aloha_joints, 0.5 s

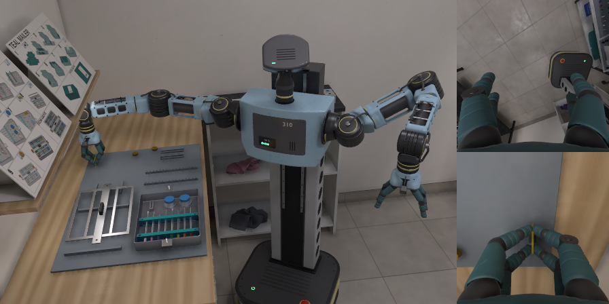R joints 64 93 -64 42 91 -91 9, 254 -764 35, 0 0 -100, 50 -87 0, 0, tips 19 -7 130, 19 6 130, -19 6 130, -19 -7 130. L joints 50 134 -47 132 117 -80 96, 252 439 111, 0 0 -100, 0 -100 0, 112, tips 19 66 131, 19 -66 131, -19 -66 131, -19 66 131. Torso joints 604. Base. Camera 1427 464 980, -76 -39 -51, -42 91 -6
[0.870, 2.338, -0.827, 2.309, 2.045, -1.399, 1.680, 1.00, 0.019, 0.066, 0.131, 0.019, -0.066, 0.131, -0.019, -0.066, 0.131, -0.019, 0.066, 0.131, 1.115, 1.631, -1.116, 0.740, 1.588, -1.592, 0.163, 0.00, 0.019, -0.007, 0.130, 0.019, 0.006, 0.130, -0.019, 0.006, 0.130, -0.019, -0.007, 0.130, 0.604, 0.000, 0.000, 0.000]

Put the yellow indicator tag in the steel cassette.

[0.873, 2.341, -0.830, 2.309, 2.046, -1.399, 1.677, 1.00, 0.019, 0.066, 0.131, 0.019, -0.066, 0.131, -0.019, -0.066, 0.131, -0.019, 0.066, 0.131, 1.114, 1.883, -1.225, 1.146, 1.664, -1.363, 0.341, 0.00, 0.019, 0.012, 0.120, 0.019, -0.022, 0.112, -0.019, -0.023, 0.112, -0.019, 0.021, 0.112, 0.604, 0.000, 0.000, 0.000]
